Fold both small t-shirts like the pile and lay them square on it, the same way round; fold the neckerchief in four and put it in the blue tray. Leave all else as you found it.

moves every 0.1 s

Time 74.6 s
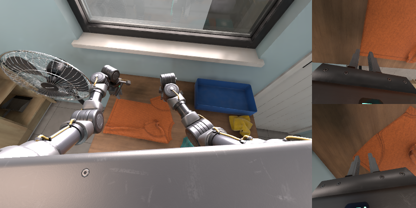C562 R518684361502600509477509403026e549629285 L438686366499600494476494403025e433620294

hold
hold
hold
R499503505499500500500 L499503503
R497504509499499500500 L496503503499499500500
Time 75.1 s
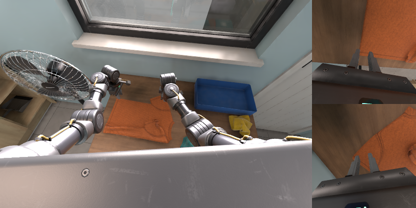C561 R518684362502600509477509403026e549629288 L438685367499600495476495403025e433620296

R495505512498498500500 L494504502498498500500
R494507514497497501503 L492506502498497500500
R494510516497497501500 L492509503498496501500
R494512515497497501500 L493511504498496501500
R495514512497497500500 L494512504498497501500
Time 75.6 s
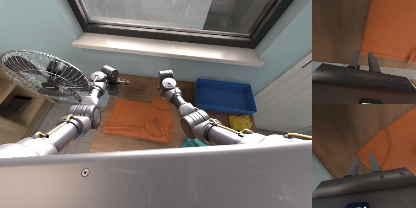C561 R515688369501600504481504402029e542622296 L435689368499600491482491402025e430616300

R495514509497497500500 L495513502498497500500
R496515507498498500500 L496514501498498500500
R496516506499498501500 L497515501499498500500
R498514504499499501500 L498513501499499501500
R499510502 L499510501
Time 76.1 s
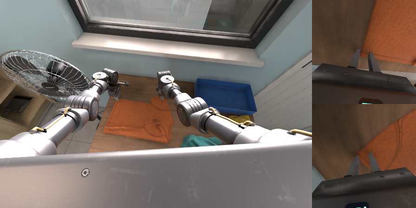C561 R513696373500600500485500401029e538613305 L433696369499599488485488402025e430609306

R499505500
R500502499 L500501500
hold
hold
hold
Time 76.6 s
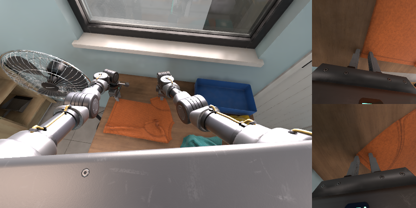C561 R513698373500600500485500401029e538612307 L433698369498599488485488402025e430608308

L500501500
R500502500 L500502500
R500503500 L500503499
R500503500 L500503499
R500504500 L500504499
